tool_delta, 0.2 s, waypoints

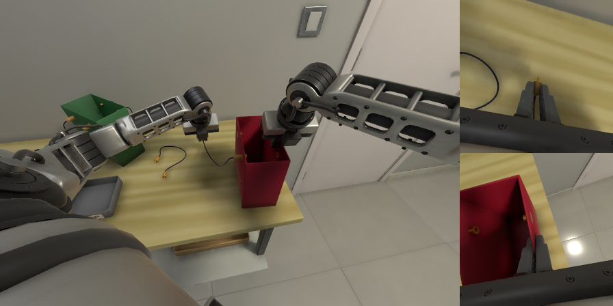R 124 315 371, -4 91 41, 100 0 9, 3. L -101 416 521, -8 91 41, 98 0 19, 11. Base. Head 33 44. Camera 474, 0 69 73, 100 0 0

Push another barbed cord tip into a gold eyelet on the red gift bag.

R500500500500500500497 L497501484492500517489 B500500500 E500500
